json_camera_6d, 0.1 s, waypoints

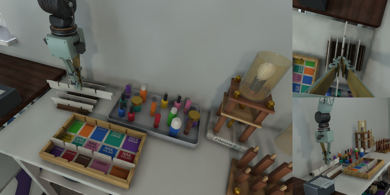R -312 -61 761, -8 73 68, 20 -65 73, 4. Base. Camera 589, 9 -74 -67
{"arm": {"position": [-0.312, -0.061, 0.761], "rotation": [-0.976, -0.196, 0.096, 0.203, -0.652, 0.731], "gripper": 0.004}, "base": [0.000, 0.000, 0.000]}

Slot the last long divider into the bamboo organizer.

{"arm": {"position": [-0.279, -0.039, 0.706], "rotation": [-0.976, -0.197, 0.097, 0.203, -0.642, 0.739], "gripper": 0.000}, "base": [0.000, 0.000, 0.000]}
